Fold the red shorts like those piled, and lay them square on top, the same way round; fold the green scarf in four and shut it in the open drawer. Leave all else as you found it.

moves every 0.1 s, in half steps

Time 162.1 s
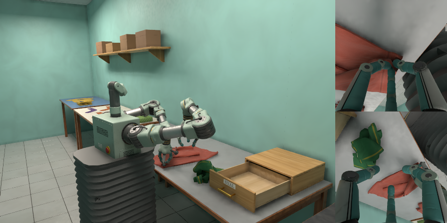C512 R522624608500599514422491561059t500462646i532519647m468519647e534579532 L485669640491598515484513402004t500514644i507495642m492496641e467583691

Lt500518503i523488505m479487505
Lt500508501i512494502m489493502
Li503498501m497498501
Li500500501m500500501
Lt500495499i493504498m506504498
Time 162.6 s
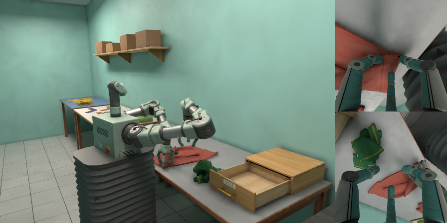C512 R522624608500599514422491561059t500462646i532519647m468519647e534579532 L485669640491598515484513402043t500530646i526485647m474485647e467583691

Lt500489497i487508495m513508495
Lt500489496i486508494m514508494
Lt500494499i493504498m507504498
Lt500507503i508495504m492495504
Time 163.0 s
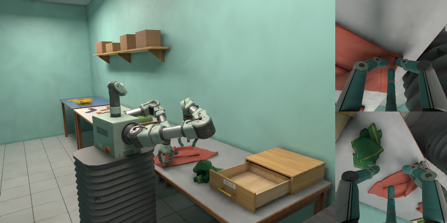C512 R522624608500599514422491561059t500462646i532519647m468519647e534579532 L485669640491598515484513402017t500519643i513492642m487492642e467583691

Lt500510504i512493505m488493505
Lt500508502i510494503
hold
hold
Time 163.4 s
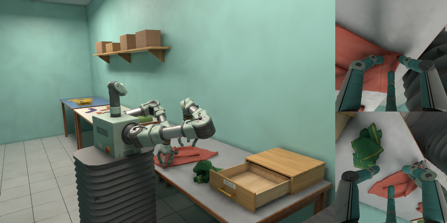C512 R522624608500599514422491561059t500462646i532519647m468519647e534579532 L485669640491598515484513402041t500528647i524486646m475486647e467583691

L496490500500498498500
R496498500500498500500 L496480500498496498500t500501500i501499500
L496466502496494496500
R496496500500496500500 L494454504494492494500t500501500m499499500
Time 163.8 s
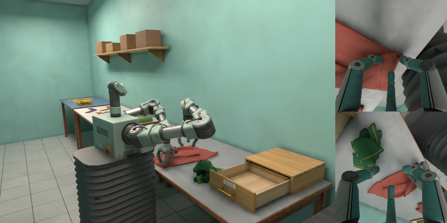C512 R522624608499599514421491561059t500462646i532519647m468519647e534579532 L485667640492599514486513402042t500529647i525485646m475486647e466582692

L493450509494490494500t500501500i501500500
R496496500500496498500 L491450509493486492500
R496498500500494498500 L489456511494480494500
R494500502500490498500i499500500m501500500 L489464511496470494500
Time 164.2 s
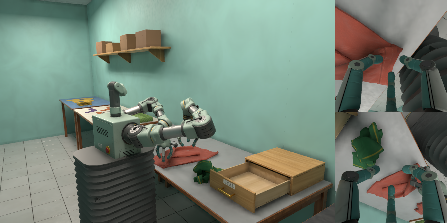C512 R522624608500599514420491559059t500462646i532519647m468519647e534579532 L484659641494599509495509401044t500530647i526485646m474485647e463578696

R492502505498486498500t500501500i500500499m501500500 L487468515496462494500
R488504507498484498500t500500501i499500500 L483472519498454494500
R485506509498482498500t500501500 L480474524498452494500
R481508513498482498500m500499500 L474476526498450496500t500501500i501499500m499500500
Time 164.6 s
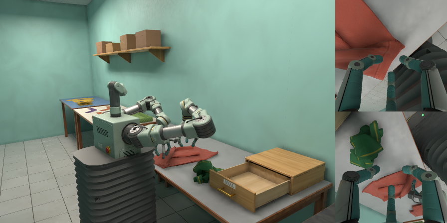C512 R521625609499599513416492553058t500463647i532519647m468519647e534578534 L483656643495600507515508401044t500530647i526485646m474485647e459577701

R477510516498482498500e506490526 L472478528498450496500
R475512518496482496500t500501500i499499500m501499500 L470478530498448496500
R473516520496482496500i500499500m501500500 L469480535498448496500
R472518522496482498500i499499500 L467480535498448496500
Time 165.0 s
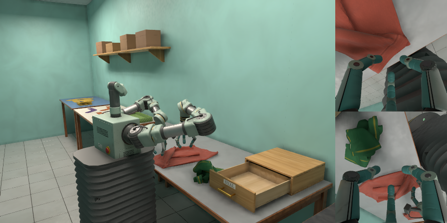C512 R518627612500599511410495544056t500464647i531518647m469518647e536577538 L478652648496600504544505411046t500531647i527484647m473485647e455577708

R470518522498482498500 L467484537498450496500
R468518523498482498500 L467484537498450496500
R468520525498482498500 L467486537498450494500
R466520525498482498500 L467488535498450494500t500501500m499499500
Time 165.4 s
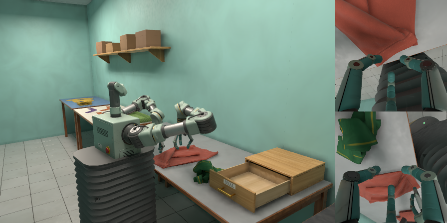C512 R513631615499600509406496535055t500464647i531517647m469518647e538576544 L473650654498600502567503426046t500531647i527484647m473485647e449577715

R468520525498482498500t500501500m501499500 L469490535498450496500
R468520523498482498500 L468492533498450496500
R470520522496482498500 L472494528500448496500
R470520522498482498500i499500500 L474496526500448496500
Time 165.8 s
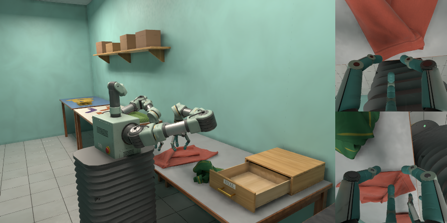C512 R509634619499600508403498526054t500465647i530517647m470517647e539576551 L469649659500600500584500446047t500532647i527484647m472484647e443578721

R471518520498482498500t500501500 L476496524500448498500
R471518520498482498500 L476498524500450500500i501500500
R471518520498482498500 L478498524500450500500
R469518520496482498500i499499500m501499500 L478498524500450500500
